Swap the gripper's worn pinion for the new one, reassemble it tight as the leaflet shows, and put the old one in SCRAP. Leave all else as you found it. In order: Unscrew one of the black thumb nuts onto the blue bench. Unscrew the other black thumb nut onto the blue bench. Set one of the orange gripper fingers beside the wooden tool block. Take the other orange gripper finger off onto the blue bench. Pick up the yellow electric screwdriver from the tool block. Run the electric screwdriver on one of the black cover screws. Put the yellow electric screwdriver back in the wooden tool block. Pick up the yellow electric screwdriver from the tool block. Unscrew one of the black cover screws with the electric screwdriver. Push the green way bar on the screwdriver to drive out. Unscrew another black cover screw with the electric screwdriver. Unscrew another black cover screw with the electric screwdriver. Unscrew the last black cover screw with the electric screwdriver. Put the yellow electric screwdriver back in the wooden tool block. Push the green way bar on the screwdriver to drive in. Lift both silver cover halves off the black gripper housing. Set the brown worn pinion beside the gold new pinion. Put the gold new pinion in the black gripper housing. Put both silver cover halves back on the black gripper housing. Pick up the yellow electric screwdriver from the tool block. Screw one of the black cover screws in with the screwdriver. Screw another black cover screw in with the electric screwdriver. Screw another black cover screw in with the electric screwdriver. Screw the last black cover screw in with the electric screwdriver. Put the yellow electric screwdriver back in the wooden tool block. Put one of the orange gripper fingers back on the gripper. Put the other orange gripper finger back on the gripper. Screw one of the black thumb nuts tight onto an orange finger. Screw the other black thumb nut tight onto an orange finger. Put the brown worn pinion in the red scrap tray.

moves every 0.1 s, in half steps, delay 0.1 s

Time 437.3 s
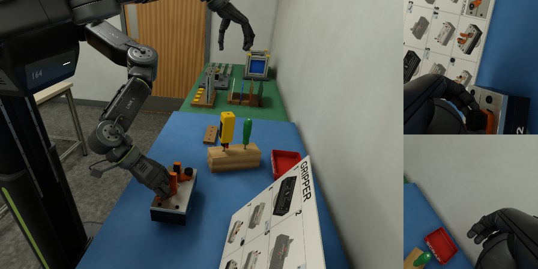C531 R524531432501600499599499512058t512504605i518574606m503575606r489575602l477577591e447499377 L474614368528589535421500562024t513479604i520442605m505442605r492466555l482467550e454546438

L497498513500624500500t501487497i499504499m500505498r500500497l500500498e540526629
L498498514499640499500t501485496i500506498m500506497l501500498e545482621
L499498513499644499500t499487496i500507498m500507497r500500498l501500498e548430588
L498498511499634499500t499490497i499506499m500506498r500500498e542392540
L499496504497558500500t500496499i499502500m500502500r499500500l499500500e517460520
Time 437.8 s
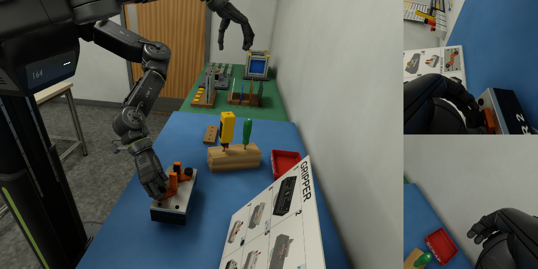C531 R524531433502600499599498512058t512504605i518574606m503575606r489575602l477577591e447499377 L474614369545589504493499600021t514475604i520442605m506442605r492466553l483467548e462545459

L500496497497464500500t501501500i500499500m500500501r500500501l499500501
L499496492499392501500t500502500i500498500m500499500e461596471
L501496490497364500500i500498500m500499500
L501494490497372497500e433592419
L498496490499390499500e444552410
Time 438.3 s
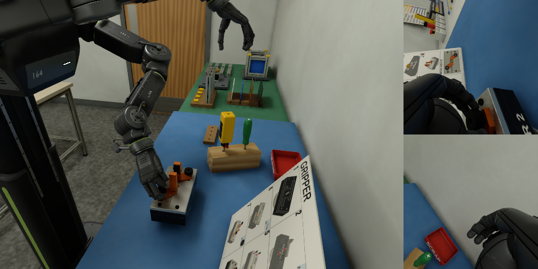C531 R524531433502600499599499512058t512504605i518574606m503575606r489575602l477577591e447499377 L475614369543589512474499597025t514478604i520440605m506440605r492466553l482467548e459551457

L494500492501404499500t499501500i500501500m500502500r500500503l501500502e475454384
L498498496503430497500i500505500m500505500e497410398
L504494501m500501500
L500494506501520499500t500497500i500500499m500502499r499500500e514488518
L495496509500578500500t500492498i500501499m499503498r500500498l500500498e527534591
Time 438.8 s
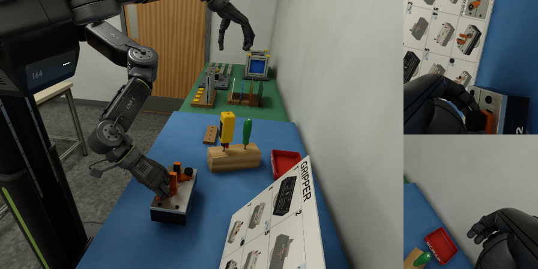C531 R524531432501600499599499512058t512504605i518574606m503575606r489575602l477577591e447499377 L474614368528589536421500562024t513479604i520443605m506442606r492466556l482467550e453547438

L497498513500618500500t501489498i499502499m499505498e539528628
L498498514499636499500t500490497i499504499r500500497e546490623
L499498513499644499500t499490498i499505499m500506498l501500498e548440596
L498500511500646500500t498490497i499506498m500507497r500500498e545388545
L502496510497610500500i500506499r500500498l501500498e532386507
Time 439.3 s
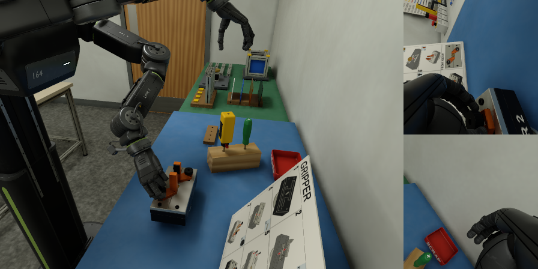C531 R524531433502600499599498512058t512504605i518574606m503575606r489575602l477577591e447499377 L474614369545589506489499599021t514476604i519443605m505442605r492466553l482467548e461546458

L506494505496560502500t500489497m500508498r500500498l500500498e515422492
Lr500500498l500500498e505464491
hold
Lt498489497i499506499r500499498l500500498
Lt498490497i499505499m500507497r500500498
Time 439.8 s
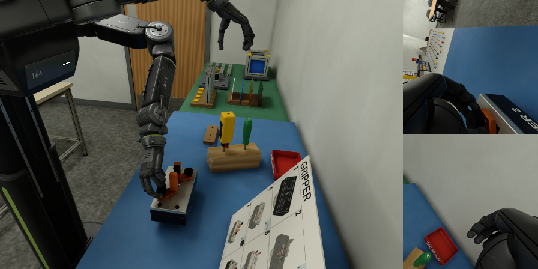C531 R524531433502600499599498512058t512504605i518574606m503575606r489575602l477577591e447499377 L474613369542589484536500593020t514476604i520443605m505443605r492467550l482467545e465532459

L496500496500468500500t499496499i499502499m500503499r500500499l500499500e491554516
L495500493501420499500t500501500i500500499m500500499r500500501l500500501e475604516
L498498490499378499500t500501500i500499500m500499500e460624488
L504494490497360497500t501501500i500498500m500498500r500500501e446612447
L502492489497368495500e432602426
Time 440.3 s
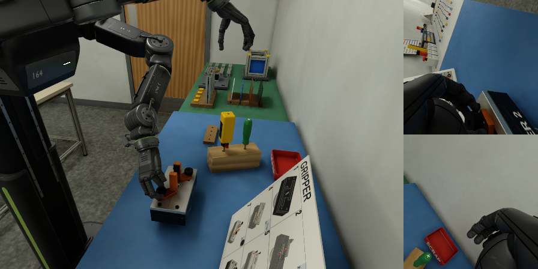C531 R524531433502600499599499512058t512504605i518574606m503575606r489575602l477577591e447499377 L474614369544590501500499600023t513478604i520443604m505441605r492466549l482467545e462545460

L498496490498386496500t501500500e437570415
L494500492501400499500e471470388
L497498497501424499500t499501500i500502501m501505500r500500506l500500505e495412391
L504494501501456496500
L502494504501508496500i500503501m501500500e510478501
